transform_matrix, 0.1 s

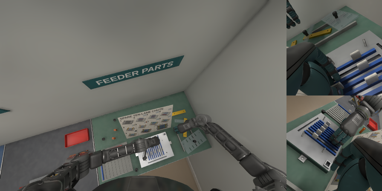R 251 -297 142, 0 0 -100, -38 93 0, 42, tips 15 19 124, 21 75 125, 4 76 125, -12 76 122. L 145 -96 55, -9 -6 -99, -32 95 -3, 13, tips 15 -33 125, 21 -61 125, 4 -61 126, -13 -60 122. Base. Head 0 69. Camera 216 0 993, 36 0 -93, 0 -100 0
right matrix: -0.926 -0.378 0.001 0.251 -0.378 0.926 -0.003 -0.297 0.000 -0.003 -1.000 0.142; gripper: 0.042; thumb: 0.015 0.019 0.124; index: 0.021 0.075 0.125; middle: 0.004 0.076 0.125; ring: -0.012 0.076 0.122
left matrix: -0.943 -0.319 -0.093 0.145 -0.314 0.947 -0.061 -0.096 0.107 -0.029 -0.994 0.055; gripper: 0.013; thumb: 0.015 -0.033 0.125; index: 0.021 -0.061 0.125; middle: 0.004 -0.061 0.126; ring: -0.013 -0.060 0.122
base: 0.000 0.000 0.000
head: 0.000 1.201

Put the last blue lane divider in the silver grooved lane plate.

right thumb: 0.015 0.018 0.124
left matrix: -0.943 -0.319 -0.093 0.139 -0.314 0.947 -0.061 -0.079 0.107 -0.029 -0.994 0.083; index: 0.021 -0.060 0.125; ring: -0.013 -0.061 0.121
head: 0.002 1.198
